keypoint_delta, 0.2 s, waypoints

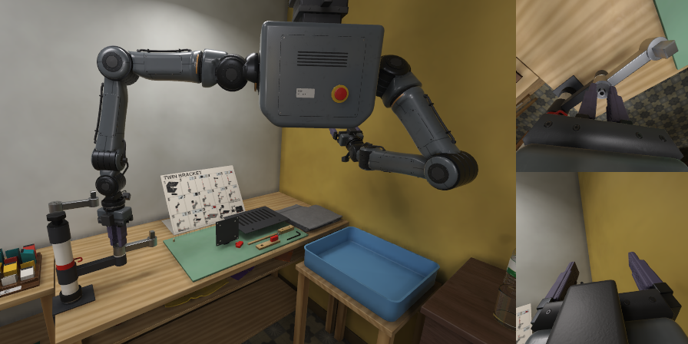R 392 107 1220, -10 -39 92, 99 -6 9, 94. L -465 473 802, 0 100 0, 99 0 -17, 21. Base. Camera 1394, 1 26 97, 100 -2 0

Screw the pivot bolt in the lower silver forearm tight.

R500500500 L500500499499500519500500482 B500500500
